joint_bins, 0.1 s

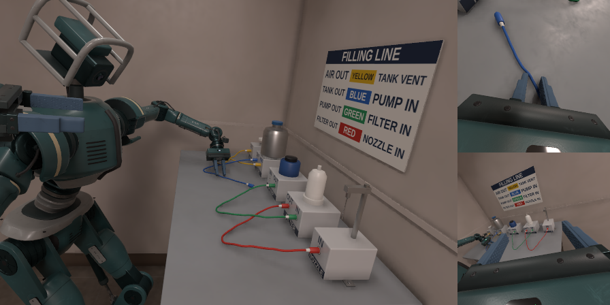R joints 21 56 61 126 -69 89 7, 300 -363 405, 80 60 -7, 59 -80 -8, 110. L joints 76 93 -94 85 -42 64 -89, 400 474 18, 31 -60 -73, -89 -46 0, 24. Torso joints 350. Base. Camera 600 -752 495, -13 95 -29, 98 17 10

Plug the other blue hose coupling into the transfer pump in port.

128 128 128 128 128 128 128 255 128 128 128 128 128 128 128 57 128 128 128 128
